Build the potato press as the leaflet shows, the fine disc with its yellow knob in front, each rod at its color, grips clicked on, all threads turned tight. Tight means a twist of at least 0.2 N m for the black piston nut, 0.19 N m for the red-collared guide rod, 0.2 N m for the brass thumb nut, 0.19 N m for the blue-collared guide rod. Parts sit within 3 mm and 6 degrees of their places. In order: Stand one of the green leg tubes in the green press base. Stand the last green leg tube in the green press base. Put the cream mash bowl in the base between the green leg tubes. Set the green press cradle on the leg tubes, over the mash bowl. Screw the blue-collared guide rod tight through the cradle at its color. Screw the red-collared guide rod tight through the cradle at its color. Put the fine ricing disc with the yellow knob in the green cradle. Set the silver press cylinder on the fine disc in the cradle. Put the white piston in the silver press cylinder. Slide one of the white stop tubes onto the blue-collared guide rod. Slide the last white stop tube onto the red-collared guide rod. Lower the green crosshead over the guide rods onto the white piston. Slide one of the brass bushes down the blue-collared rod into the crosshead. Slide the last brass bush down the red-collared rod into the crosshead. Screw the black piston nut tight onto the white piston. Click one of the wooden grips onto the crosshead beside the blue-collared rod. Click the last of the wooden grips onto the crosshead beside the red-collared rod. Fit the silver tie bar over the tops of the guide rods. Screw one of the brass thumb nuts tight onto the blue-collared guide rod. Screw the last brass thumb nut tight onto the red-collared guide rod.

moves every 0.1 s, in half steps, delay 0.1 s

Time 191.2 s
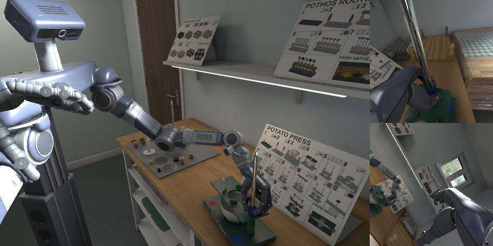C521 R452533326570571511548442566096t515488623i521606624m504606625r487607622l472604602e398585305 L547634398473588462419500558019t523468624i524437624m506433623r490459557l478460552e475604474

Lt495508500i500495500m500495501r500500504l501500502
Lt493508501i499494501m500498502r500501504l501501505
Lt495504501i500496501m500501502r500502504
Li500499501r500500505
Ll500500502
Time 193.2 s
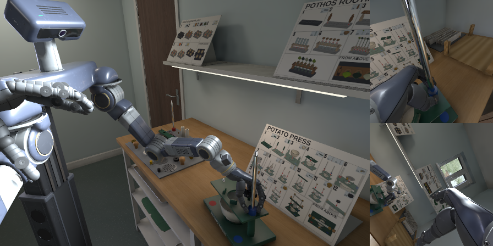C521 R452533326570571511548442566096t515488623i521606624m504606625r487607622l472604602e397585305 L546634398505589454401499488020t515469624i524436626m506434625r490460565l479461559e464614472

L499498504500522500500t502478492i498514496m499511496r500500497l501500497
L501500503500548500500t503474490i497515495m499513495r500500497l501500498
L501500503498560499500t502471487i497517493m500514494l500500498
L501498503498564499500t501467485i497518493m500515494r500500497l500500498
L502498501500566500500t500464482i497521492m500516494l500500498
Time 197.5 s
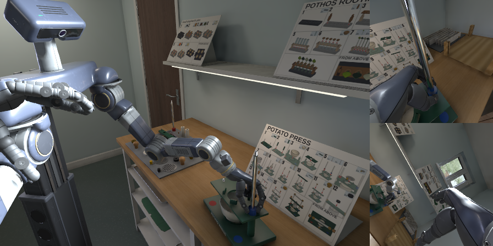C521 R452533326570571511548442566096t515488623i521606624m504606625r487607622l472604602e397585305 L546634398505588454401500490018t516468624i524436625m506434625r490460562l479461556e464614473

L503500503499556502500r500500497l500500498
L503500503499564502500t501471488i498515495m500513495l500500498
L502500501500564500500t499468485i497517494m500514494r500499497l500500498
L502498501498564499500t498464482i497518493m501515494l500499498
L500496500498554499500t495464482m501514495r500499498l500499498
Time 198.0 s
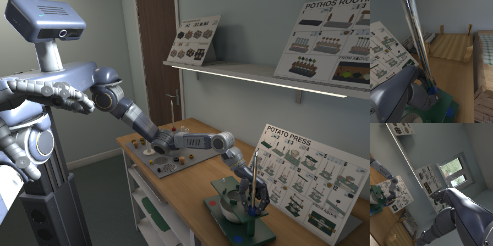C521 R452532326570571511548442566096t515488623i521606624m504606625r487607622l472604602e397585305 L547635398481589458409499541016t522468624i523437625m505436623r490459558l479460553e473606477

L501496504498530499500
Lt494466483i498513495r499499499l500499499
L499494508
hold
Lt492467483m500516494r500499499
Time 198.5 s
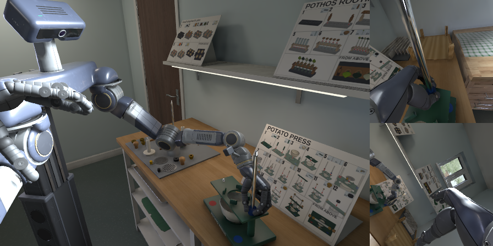C521 R452533326570571511548442566096t515488623i521606624m504606625r487607622l472604602e397585305 L546635397473589462419500558014t522466623i523439624m506435624r490458557l478459551e475603476

Lt496480492i499508498m500510497
Lt499496499i500501500m500502500r500501500
Lt500501500i500499500m500499500r500501500
Lt500502500i500498500m500498500
Lt499503500i500497500m500497500
Lt498507500i500495500m500495500r500500502l500501501
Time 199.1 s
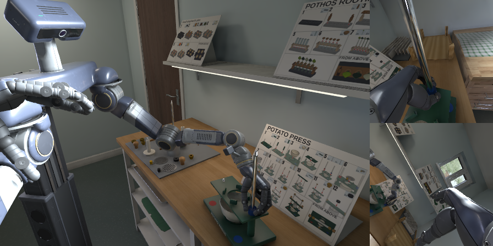C521 R452532326570571511548442566096t515488623i521606624m504606625r487607622l472604602e398585305 L547634398473588462419500558020t522469624i524435625m505432624r490459556l478458551e475603476

Lt495509500i499494500m500494501r500501504l500500503
Lt494507500i499494500m501497501l500501503
Lt495503500i500498500m501501500r500501506l501503504
Lm501503500l501502504
Lm500502500r500500504l501501503
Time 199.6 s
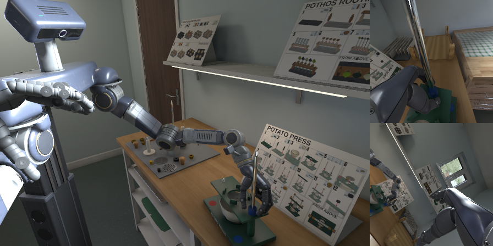C521 R452533326570571511548442566096t515488623i521606624m504606625r487607622l472604602e398585305 L547634398473588462418500558034t516477624i523429625m506428625r490460562l478461556e475603476

Lr500500502
Lr500500502l500500502
L497500503500486500500
L494500504502454501500
L492500504502428501500
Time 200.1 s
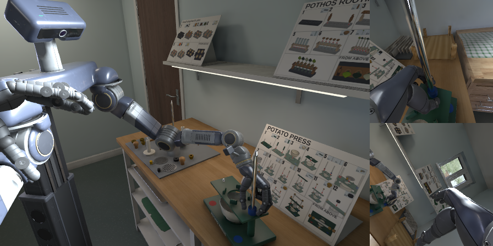C521 R452533326570571511548442566096t515488623i521606624m504606625r487607622l472604602e397585305 L547634398477589460413500550033t516477624i524429625m506430625r490460566l479461559e475604476

L491500503500416500500
L489498501498416499500t499499500i500501500m500502500
L494498500498444499500t499496500i500504500m500504500
L499498502500478500500m500504500
Lt500496500i500504500m500499500
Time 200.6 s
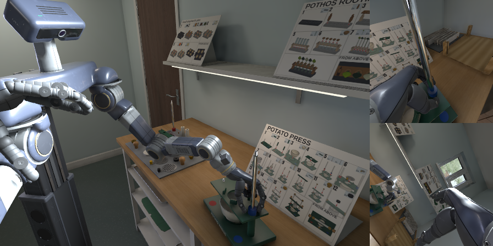C521 R452533326570571511548442566096t515488623i521606624m504606625r487607622l472604602e398585305 L546634398505588453401500488027t515474624i524432625m506432625r490460566l479461559e465614474

Lt500497500i500504500m500498500
Lt500497500
Lt500497500i500499500
Lt500496500
L497500501t501492498i499505499m500505499r500500499
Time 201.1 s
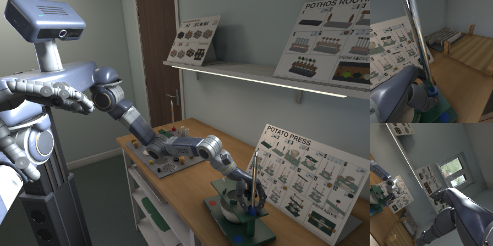C521 R452532326570571511548442566096t515488623i521606624m504606625r487607622l472604602e397585305 L546634398505588454401499488024t515471624i524433625m506430625r490460566l479461559e465614474

Lt502484495i499510498m500509497r500500497l501500497
Lt502484494i499510497
L501500503500522500500t502481494i498511497m499508497r500500497
L501500503500548500500t502478491i498513496m499510496r500500497l501499497
L503498503500560500500t502474489i498515495m500511496
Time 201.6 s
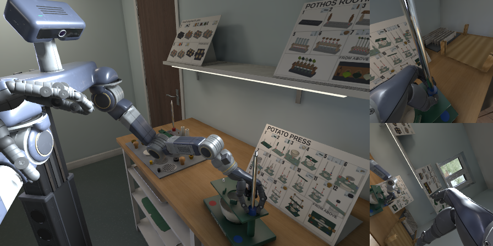C521 R452532326570571511548442566096t515488623i521606624m504606625r487607622l472604602e398585305 L546634398497589454400499506019t517468624i524435625m505434624r490460562l479461556e466612476

L503500503498564499500t501470487i498517495m500512496r500500497
L502498501498564499500t500467484i497518493m500513495r500500497l500500498
L501496498498562499500t497465483i497518493l500500498
L500496500498544499500r500499498
Lt495467483i497515494m501513495r500499498l500499499
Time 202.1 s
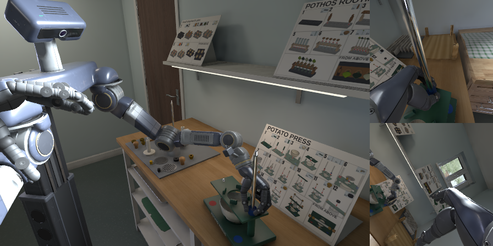C521 R452533326570571511548442566096t515488623i521606624m504606625r487607622l472604602e397585305 L546635397473588462418500557014t521466623i524440624m505435623r490460558l479460553e475603476

Li497512495l500499499
L501494509500500500500
Lt495472487i498511496m500512496r500499499l500499499
Lt497488496i499505499m500505499
Lt500501500i501500500m499500500r500500501l500500501
Lt500502500i500499500m500499500r500501501l500501501
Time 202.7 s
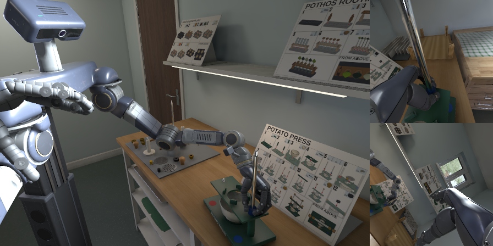C521 R452533326570571511548442566096t515488623i521606624m504606625r487607622l472604602e397585305 L546634398473588462418500558015t521466623i523439624m506434624r491459557l478459551e475603476

Lt500503500i500498500m500497500
Lt499503500i499497500m500497500
Lm500497500
Lt499502500i500499499m500500499
L497500501m500503500
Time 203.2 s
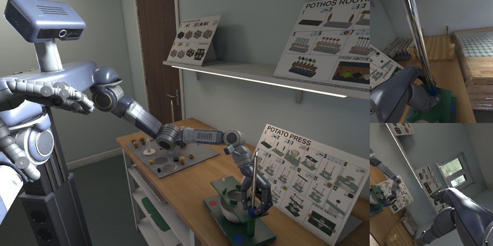C521 R452532326570571511548442566096t515488623i521606624m504606625r487607622l472604602e398585305 L547634398473588462418500558024t521471624i524434625m505430624r491460558l478460552e476603476

Li500500499
hold
hold
L494500504500466500500
L492500506502430501500
L489498503500418500500
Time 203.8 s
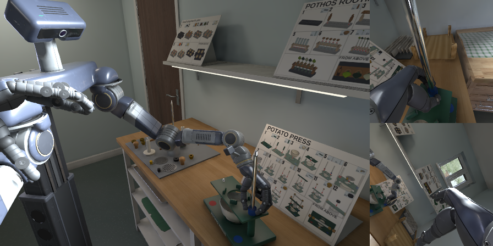C521 R452533326570571511548442566096t515488623i521606624m504606625r487607622l472604602e397585305 L547635398480589458409499542024t521472624i524433624m505433624r491460558l478460552e471608478

L489498501500416500500i500501500m500501499
L491498501500432500500t494498501i500495502m501498501r499500508l501501508
L496498501499466497500
L499498502t496498501m501498502
Lt499496500i500499500m500499501r500500502
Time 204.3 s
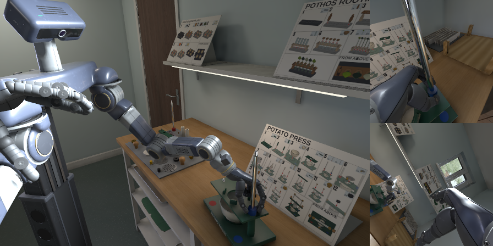C521 R452533326570571511548442566096t515488623i521606624m504606625r487607622l472604602e397585305 L546634398505588453401500489026t516471624i524429625m506431625r490460564l479461558e465614474

Lt500495500m500499500
Lt500491497i499506499m500504498l500500499
Lt502478492i499512497m500511496r500500497l500500497
Lt504466484i498518495m499517494
Lt504463481i498517494m499518493r500500497l501500497
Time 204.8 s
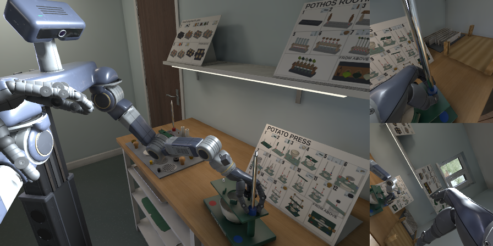C521 R451533326570571511548442566096t515488623i521606624m504606625r487607622l472604602e398585305 L546634398505588453401500489019t516467624i523433625m506432624r490460564l479461558e465614474

Lm499518493r500500497l501499498
L501498504500512500500i498516495l501499498
L503500505500536500500r500500497l500500498e518486521
L505500504500556500500l500500498
L505500504499564502500r500499497l500500498
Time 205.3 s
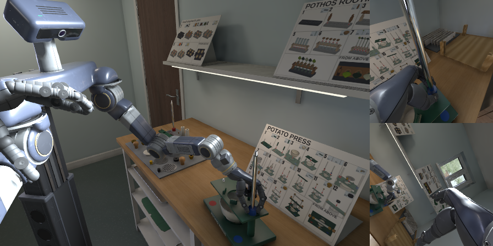C521 R452532326570571511548442566096t515488623i521606624m504606625r487607622l472604602e398585305 L546634398497589454400500507018t518466624i523434625m505434624r490460560l479460555e468611478

L506500502499566502500
L504498499498566499500t497464481m501515494r500499498l500499498
L500496500498552499500
L501494504497526501500t494464481i498512496m501514495r500499498
L500494506497508501500
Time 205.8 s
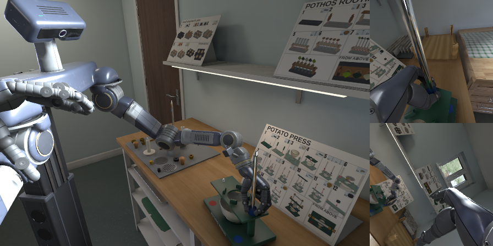C521 R452533326570571511548442566096t515488623i521606624m504606625r487607622l472604602e397585305 L547635398475589462416500555014t523466624i523437624m505435623r490459557l478459552e475603477

Lt493465481i499510496r500499499l500499499
hold
Lt496480492i499506498m501509497
Lt500498500i499500500m500501500l500501501
Lt500501500i499498500m500499500
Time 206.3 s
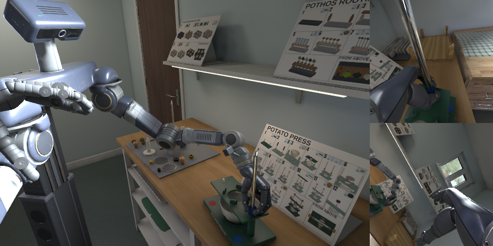C521 R452533326570571511548442566096t515488623i521606624m504606625r487607622l472604602e397585305 L546635398473589462418500558015t523466624i523438624m505434623r490458556l478458551e476603477

Lt500502500i500498500m500498500
L500496506t499503499i500497500m500497500
Lt497508499i500495500m500495500r500501502l501500501
Lt494509500i500494501m500495501r500501504l500500503
Lt493507501i500494501m501498502l500501503
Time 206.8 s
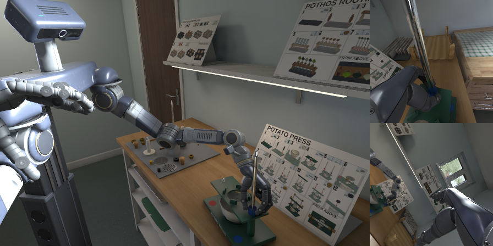C521 R452532326570571511548442566096t515488623i521606624m504606625r487607622l472604602e398585305 L547634398473588462418500558029t520474623i523431624m505429624r490459558l478459553e476602477

Lt495503501i501499501m501501501r500501506
Ll501502503
Lr500500504l501501503
Lr500500502l501501503
Lr500500502
L497500503500484500500l500500502
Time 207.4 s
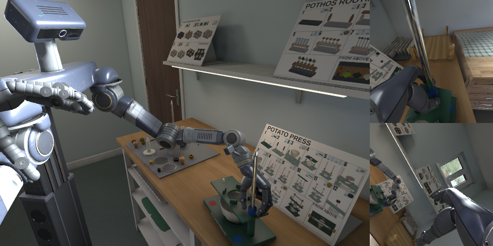C521 R452533326570571511548442566096t515488623i521606624m504606625r487607622l472604602e397585305 L547634398473588462418500558033t516477624i524430625m506429625r490460565l479461558e476602477

L494500504502450501500
L491498503502426501500
L489498503500418500500m500500501
L491498501498420499500t499497500i500503500m500501501
L496498499499446497500t499495500i500505500m500504500
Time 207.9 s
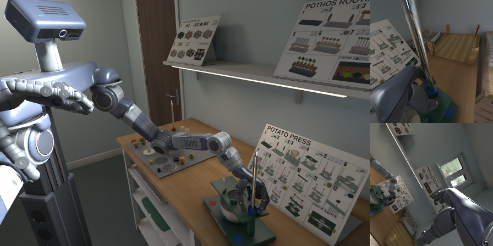C521 R451532326570571511548442566096t515488623i521606624m504606625r487607622l472604602e397585305 L546634398497588453400499505032t516477624i524430625m506430625r490460566l478461560e466612476

L498498499501478498500t500495500i500505500m500505500
L499500502t500495500i500506500m500506500
Lt500495500i500501500m500500499
Lt500498500m500499500
Lt501488497i499507498m500507498r500500499l500500499
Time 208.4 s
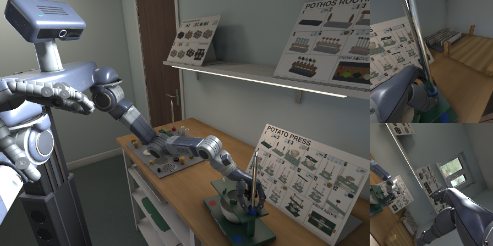C521 R452533326570571511548442566096t515488623i521606624m504606625r487607622l472604602e398585305 L547634398506588453401500488022t515471625i524435626m506433625r490460566l478461560e466613475

Lt502475490i498515495m499515495r500500497l501500498
L499498502500502500500t503468486i497520493m499519492l501499497
L499498502500522500500t503467485m499519492r500500497
L501500504500548500500t504467484r500500497l501500497
L501500503500562500500t503464482i496519492m500519491l500500498
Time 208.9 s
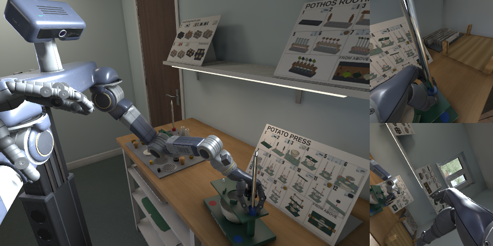C521 R452533326570571511548442566096t515488623i521606624m504606625r487607622l472604602e398585305 L547634398502589454400500495018t516469624i524437625m506435625r490460563l479460557e466612476

L501500503499564502500i496520492r500500497l500500498
L500498500497564501500t498465482m500517492r500500497l500500498
L498498499498564499500t495464482m499516494l500499498
L497496501498544499500t494465482i498519493r499499498l500499498
hold
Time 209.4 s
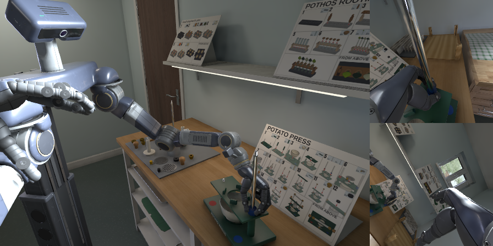C521 R452533326570571511548442566096t515488623i521606624m504606625r487607622l472604602e397585305 L547635397475589461416500555014t522467624i523440624m505437623r491460558l479460553e476603477

Lt494466482i498514494m500517493r500499499l500499498
hold
Lt495471487i498511496m501515494r500499499
Lt497487496i499505499m501507498l500500501
Lt501500500i500499500m501500500r500500501
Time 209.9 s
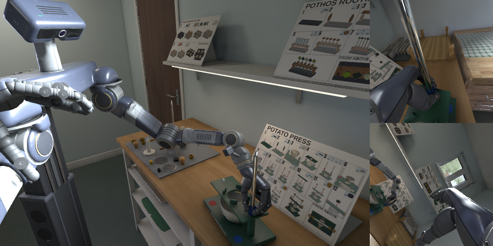C521 R452533326570571511548442566096t515488623i521606624m504606625r487607622l472604602e397585305 L547635397474589461418501558013t521467623i524441624m504436624r490458557l478459551e476603477

Lt500502500i500498500m500498500r500501501
L499496508t500502499i500498499m500497500
Lt499503499i500498499m499497500
Lt496507500i500494500m500494500r500500502l501502502
Lt494508501i499493500m501495501r500501504l500501504
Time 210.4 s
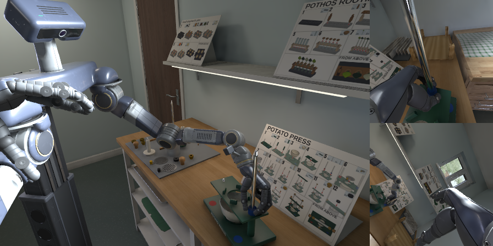C521 R452532326570571511548442566096t515488623i521606624m504606625r487607622l472604602e398585305 L547634398473588461418500558022t522471623i525436624m504432624r490459558l478459552e476602477

Lt495505501i499493501m502498501
Lt497502501i499497501m502501501r500502503l500500502
Lt498500500r500500502l500500502
Li500501500r500500502
Lr500500502l500500502
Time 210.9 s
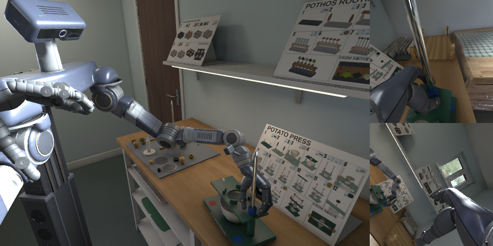C521 R452533326570571511548442566096t515488623i521606624m504606625r487607622l472604602e398585305 L547634398473588462418500558033t515477624i523429626m507430625r490461563l478460557e476602477

L497500503500498500500r500500502
L496500505502474501500r500499502l501501502
L492500504502442501500
L491500503500424500500
L491500503500418500500
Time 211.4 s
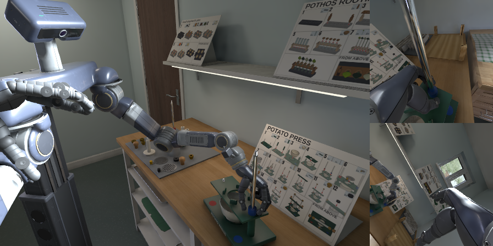C521 R452532326570571511548442566096t515488623i521606624m504606625r487607622l472604602e397585305 L546634398488589455403499524032t515477624i524430625m507430625r490460566l479461559e470609479

L492498499500424500500t500496500i500505500m500505500e476520475
L496498499498454499500e491508482
Lt500496500i500505500m500505500
Lt500497501i500506500m500499500
Lt500497501i500506500
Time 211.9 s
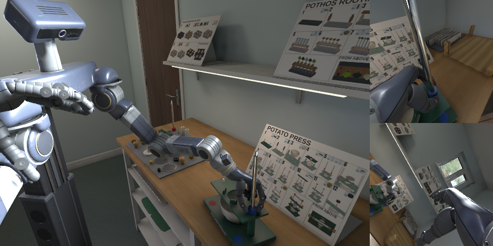C521 R452533326570571511548442566096t515488623i521606624m504606625r487607622l472604602e398585305 L547634398505588453401500488023t515472624i524435626m507433626r490460566l479461559e466612476

Lt500496500i500501500
Lt500499499i499502499m500501499
Lt501484495i498511497m499509497r500500499l500500499
Lt503471488i497519493m499516494r500500497l500500497
Lt504462482i496524491m499520492l501500497
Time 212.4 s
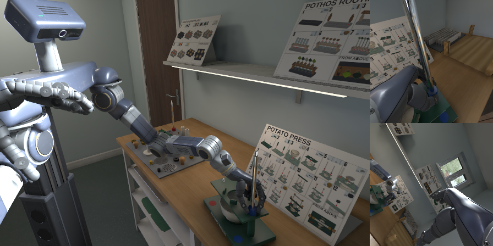C521 R452533326570571511548442566096t515488623i521606624m504606625r487607622l472604602e397585305 L547634398505588453401500488019t515469624i524437626m506434625r490460565l479461558e467612476

L497498503501506498500t504466485i497521492m499516493r500500497
L499498504500530500500t503472489i498518494m499513495r500500497l501499497
L501500504500554500500t503469486i498520492m500515494
L503500505500562500500t503466484i496520492m500517493r500500497l500500498
L501498503500564500500t501464482i495521491r499500497l500500498
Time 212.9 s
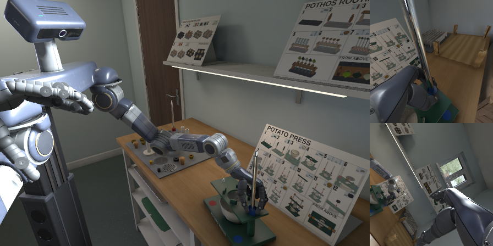C521 R452532326570571511548442566096t515488623i521606624m504606625r487607622l472604602e398585305 L547634398490589455402500521016t521468624i525438626m505436624r491460560l479460554e470609479

L502498501499566502500t498464482m500515494l500500498
L500498500497560501500t495463481r500499498l500499498
L498496506498536499500t494464482
hold
Lt494466483i498517493r499499499l500499499
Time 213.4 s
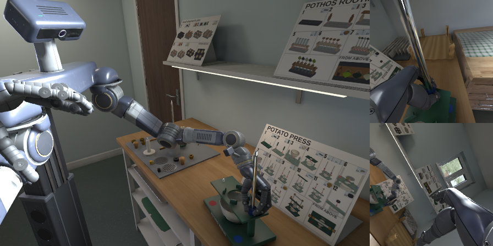C521 R452533326570571511548442566096t515488623i521606624m504606625r487607622l472604602e397585305 L546635397473589462418500558012t522466623i523441625m505436623r491459557l479460552e476602478

hold
L501496509t497476490i498512495m500512496r500499499
Lt498493498i498503499m500504499r501500500
Lt500501500i499499500m500499500r501501501l500501501
Lt500502500i499498500m500498500
Lt499503500i499497500m500497500
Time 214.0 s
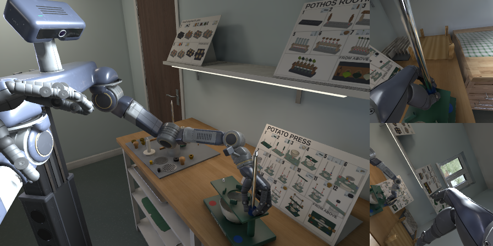C521 R452533326570571511548442566096t515488623i521606624m504606625r487607622l472604602e398585305 L546634397473589462418500558016t522468624i523439625m505434624r491459557l478459552e477602478

Lt499505500i499496500m500496500
Lt496509500i500493500m501493501r500501502l500500502
Lt495507500i501493499m501495501r499499505l501501505
Lt495504500m501498501r499500505
Li501499500m501500501r500501503l500500503
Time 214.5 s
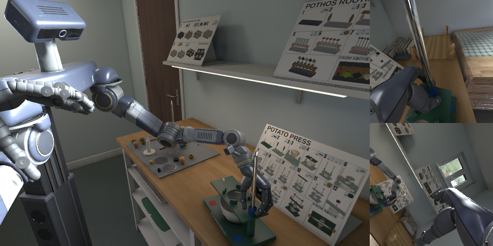C521 R452532326570571511548442566096t515488623i521606624m504606625r487607622l472604602e398585305 L547634398473588462418500558033t518476624i523430625m505427625r490460561l479460555e477602478

Lm501500501r500501503l500500502
Lt499500501l500500502
Lt499500500
Lr500499502l500500501
Lm500499500l500500501
L497498503500492500500
L494500504500462500500
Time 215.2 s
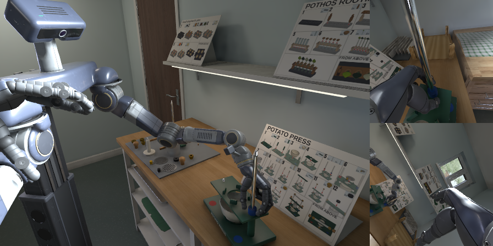C521 R452533326570571511548442566096t515488623i521606624m504606625r487607622l472604602e397585305 L547634398473588462418500557034t515477624i524430625m507427625r490460566l478461559e476602478

L492500506500432500500m500501500
L490500505500420500500m500503500
L491498501500426500500t500496500i500504500m500505500
L496498499500456500500m500505500
Li500504500m500505500
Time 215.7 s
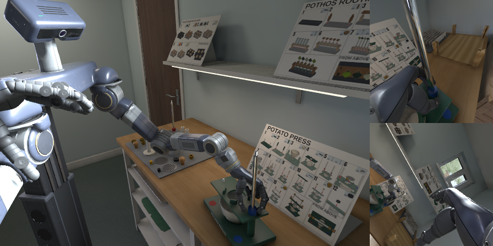C521 R451532326570571511548442566096t515488623i521606624m504606625r487607622l472604602e397585305 L546634398499588453400500502029t515475624i524432625m507430625r490460566l478461559e468611478

L499500502500498500500t500497500i500504500m499500500
Lt500497500i500504500m500499500
Lt500497500i500505500
Lt499497500i499500500
Lt500495499i499504499m500504499
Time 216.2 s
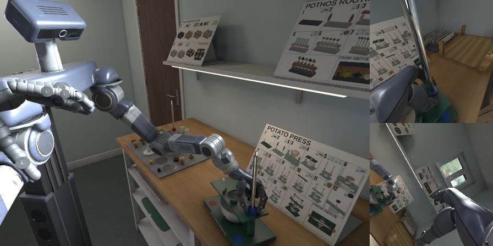C521 R452532326570571511548442566096t515488623i521606624m504606625r487607622l472604602e397585305 L547634398500588453400500499023t516471624i525435626m507431626r490460566l478461559e468611478

Lt501482494i498511496m499510496r500500497l501500498
Lt503471488i497518494m499516494
L499498504500506500500t503475490i498515495m499513495r500500497l501500497
L501500504500526500500t502475490i498515495m500513495r500500497e514486515
L501500504500544500500t502474489i498516494m500514495l500500498
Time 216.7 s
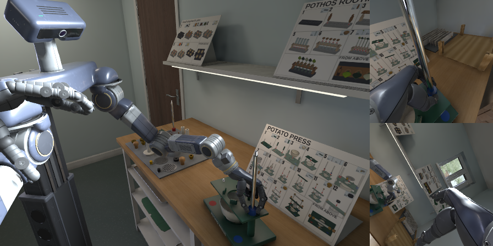C521 R452533326570571511548442566096t515488623i521606624m504606625r487607622l472604602e397585305 L546634398498589454400500504018t516468623i524437625m506434625r490460563l479460557e469610479

L501500504500552500500t502470487i497517494m500515495r500500497l500500498
L501500503498556499500t500466484i496520493m500516494r500500497l500500498
L500498500498556499500t499464483i496520492l500499498
L501496503500550500500t497465482r500499497l500499498
L500496506500530500500l500499498
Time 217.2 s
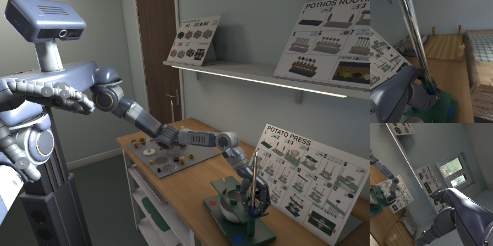C521 R452533326570571511548442566096t515488623i521606624m504606625r487607622l472604602e397585305 L547635398477589460414500551014t521467624i524439625m506436624r491460559l479460554e476602479

hold
Lt496467483i497515494m500516494r499499499l500499498
hold
Lt497476490i498511496m500511496
Lt498493498i500504499m500504499r501500500l500500501
Lt500501500i501500500m500499500l500501501
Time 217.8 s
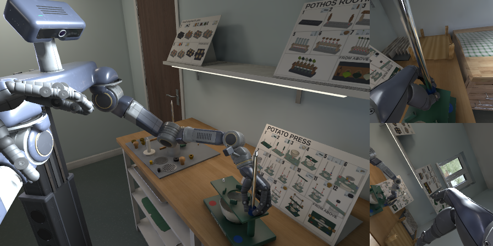C521 R452533326570571511548442566096t515488623i521606624m504606625r487607622l472604602e397585305 L546635397474589462418500558014t521466623i523440625m506435624r490458557l478458551e477601479

Lt500502500i500498500m500498500
Lt499503500i500497500m500497500r500501500
Lt499504500i499497500m500496500r500501501
Lt496508500i499495499m500494500r500502503l501501504
Lt495506500i499494499m500496500r499501506l501501503
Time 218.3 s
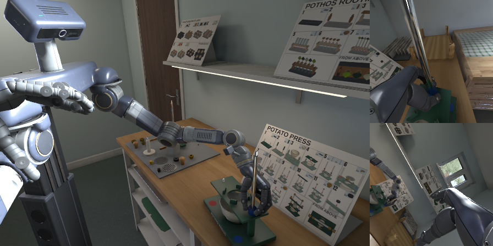C521 R452532326570571511548442566096t515488623i521606624m504606625r487607622l472604602e398585305 L547634398473589462418500558024t521471624i524434625m506430624r491459557l478459552e477601479

Li499494500m500500501r499500504
Lt497501501i500498501m500502501r499500503l500500502
Lr500500502
L497498501t499500500r500500502
Lm500501500r500500502l500500502
Lr500500502
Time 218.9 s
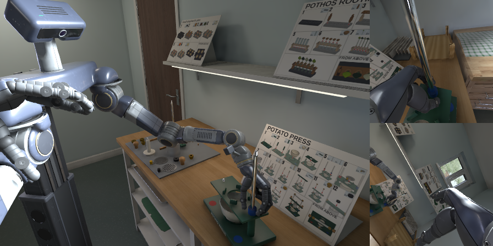C521 R452533326570571511548442566096t515488623i521606624m504606625r487607622l472604602e397585305 L547634398473589462418500558032t515477624i523429626m506430625r490460564l478460557e477601479

Ll500500502
L497500503500492500500
L496500507500462500500e472534503
L494502511500432500500e453554503
L491502510500420500500l501501501
L488500504500420500500t500498500i500504500m500503500
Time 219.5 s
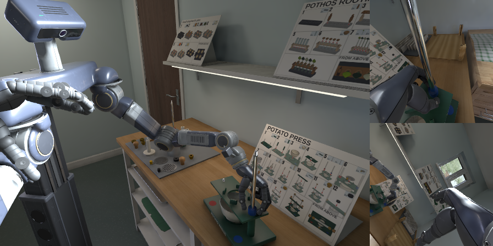C521 R452533326570571511548442566096t515488623i521606624m504606625r487607622l472604602e397585305 L547634399488589455403500526032t515477624i523429626m506430625r490460565l478460559e469610479

L493498502500448500500t500496500i500505500m500505500
L497498501500480500500i500503500m500505500
L499500502t499496500i500500499m500505500
Lt499497500m500505500
Lt500497500i500499500m500499500
